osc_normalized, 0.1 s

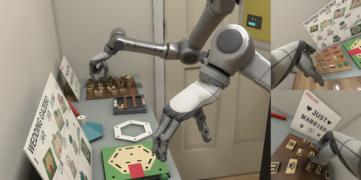R 466 -695 54, 0 0 -100, 87 -50 0, 15, tips 15 28 134, 17 73 136, 7 46 80, -11 43 71. L 552 199 218, 0 0 -100, -100 0 0, 104, tips 9 10 133, 25 -112 135, 6 -113 135, -11 -113 131. Base. Camera 866 688 596, -36 -84 -39, -91 41 -5

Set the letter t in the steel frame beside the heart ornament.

[0.000, 0.002, -0.026, 0.001, 0.001, 0.007, 0.71, 0.000, 0.000, 0.000, 0.000, 0.000, 0.000, 0.000, 0.000, 0.000, 0.000, 0.000, 0.000, 0.000, 0.000, 0.000, 0.000, 0.000, 0.000, -1.00, 0.000, 0.000, 0.000, 0.000, 0.000, 0.000, 0.000, 0.000, 0.000, 0.000, 0.000, 0.000, 0.000, 0.000, 0.000]
